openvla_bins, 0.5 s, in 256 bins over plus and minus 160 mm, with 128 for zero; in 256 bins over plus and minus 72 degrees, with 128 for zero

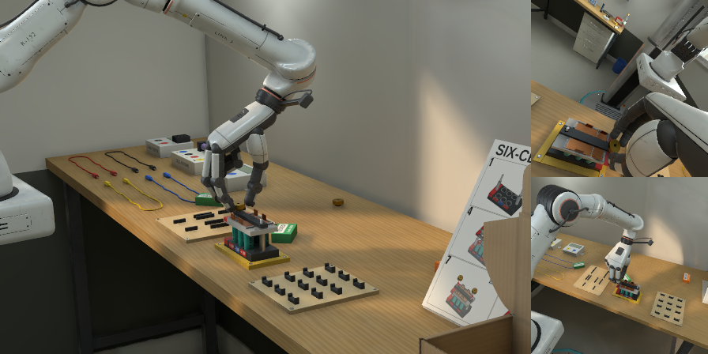R -54 43 1776, 4 97 25, -96 11 -26, 21, tips 20 45 177, 34 89 179, 8 85 177, -14 60 80, -31 59 72. Camera 567, -3 -97 -24

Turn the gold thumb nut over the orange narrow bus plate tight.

125 128 127 123 32 103 48 129 127 127 127 129 127 128 131 128 128 127 132 127 126 132
